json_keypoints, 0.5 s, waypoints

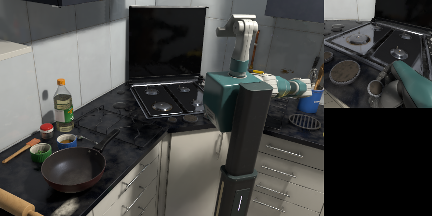R 403 -83 916, -8 49 -87, 99 16 0, 24, tips 15 19 124, 16 72 125, 6 44 64, -10 41 57, -21 40 52. Base. Camera -1022 697 1751, 85 -29 -45, -30 -95 6
{"arm": {"points": [412.9, -142.3, 1020.3, 381.7, -87.0, 916.2, 424.9, -79.8, 916.3], "thumb": [15.4, 19.1, 124.3], "index": [15.5, 72.2, 125.1], "middle": [6.4, 43.6, 63.9], "ring": [-9.6, 41.1, 57.4], "little": [-21.4, 40.0, 52.1]}, "base": [0.0, 0.0, 0.000]}

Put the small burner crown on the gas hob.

{"arm": {"points": [421.5, -149.4, 1070.2, 407.8, -89.3, 966.2, 436.9, -89.7, 966.2], "thumb": [16.3, 33.0, 122.0], "index": [16.4, 59.0, 122.3], "middle": [6.4, 44.6, 62.9], "ring": [-9.7, 41.3, 57.0], "little": [-21.4, 41.0, 51.1]}, "base": [-0.4, 0.6, 0.000]}
